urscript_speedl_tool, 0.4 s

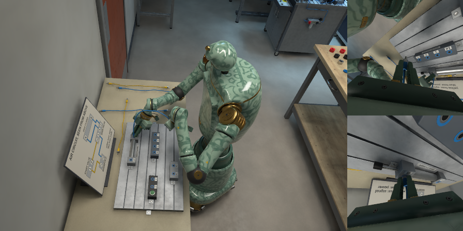R -127 1250 970, -44 81 -38, 65 0 -76, 12. L 86 1127 951, -7 89 45, -73 26 -63, 12. Base. Camera 1324, 6 74 67, 100 -8 0

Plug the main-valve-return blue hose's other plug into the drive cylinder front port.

speedl(in_tool([0.000, 0.000, 0.000, 0.00, 0.00, 0.00]), a=5) # right
rq_move(186) # right
speedl(in_tool([0.000, 0.000, 0.000, 0.00, 0.00, 0.00]), a=5) # left
rq_move(255) # left
set_base([0.000, 0.000, 0.000])
